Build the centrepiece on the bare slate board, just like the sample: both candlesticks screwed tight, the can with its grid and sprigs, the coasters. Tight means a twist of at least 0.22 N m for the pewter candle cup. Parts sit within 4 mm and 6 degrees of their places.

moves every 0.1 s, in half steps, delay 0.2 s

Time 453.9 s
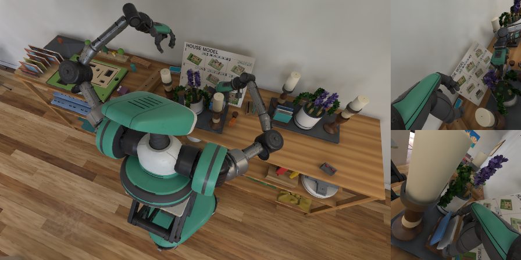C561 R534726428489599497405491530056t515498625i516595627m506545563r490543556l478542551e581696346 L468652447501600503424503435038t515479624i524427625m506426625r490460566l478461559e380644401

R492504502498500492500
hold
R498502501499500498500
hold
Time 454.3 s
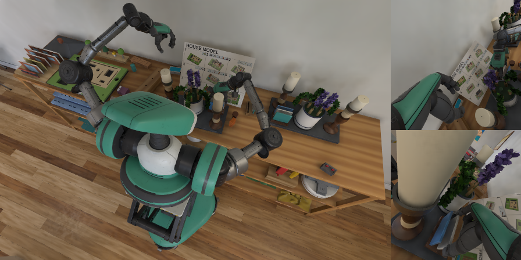C561 R532728428496600496404498530057t515498625i516594627m506545563r490543556l478542551e580695348 L468652447501600503424503435038t515479624i524427625m506426625r490460566l478461559e380644401

hold
R499500498t501516501i500485501
Rt500506501i500494501
R500498500t500499500i500501500
Ri500502500
R500496500t500499500i500501500
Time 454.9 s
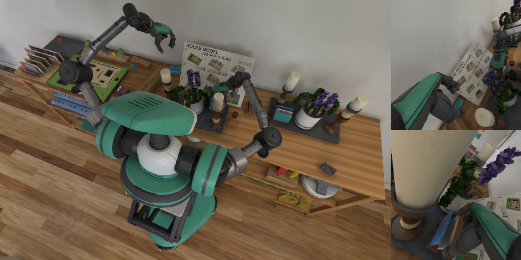C561 R532728428497600495404499529058t515497625i515595627m506545563r490543556l478542551e580695348 L468652447501600503424503435038t515479624i524427625m506426625r490460566l478461559e380644401

R499494498t500499500i500501500
R499486498t500497500i500502500
R500478500t500497499
R504466500500504500500t500496499i500503499m500499502r500499502l500499501
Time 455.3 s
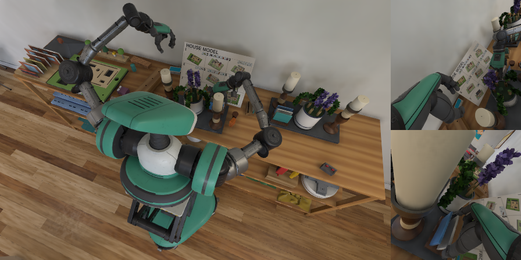C561 R532727428497600495404499529062t515494625i515597626m506545563r490543556l478542551e580695348 L468652447501600503424503435038t515479624i524427625m506426625r490460566l478461559e380644401

R512460500502510499500t500496499i500505499m500499506r500499504l500498504e509478495
R522462499503518498500i500505498l501497504
R534470499503526498500i500504499m500500506r500499506l501499505
R543480499503532498500t500499500i500503499m500500506
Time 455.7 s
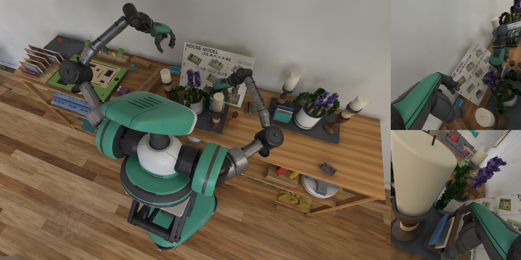C561 R533720428498600496406499534068t515490624i515602625m506544567r490542559l478540553e580692348 L468652447501600503424503435038t515479624i524427625m506426625r490460566l478461559e380644401

R546490500503536498500r500499505l500500503
R547494501505538497500i500503499
R548494500505538497500l500500502
R548494500505538497500t500499500
